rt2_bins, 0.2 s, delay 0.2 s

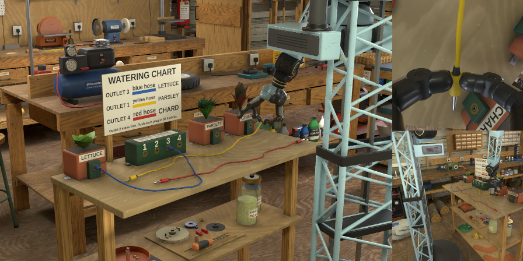R 619 -26 100, 24 28 -93, 60 71 37, 6, tips 0 -18 157, 30 94 176, 0 12 159, -30 96 176. Base. Camera -1471 1230 735, 88 -40 -27, -41 -91 0

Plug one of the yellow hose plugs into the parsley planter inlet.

0 126 140 127 136 123 155 255 128 128 128 128 128 128 128 128 128 128 128 128 128 128 128
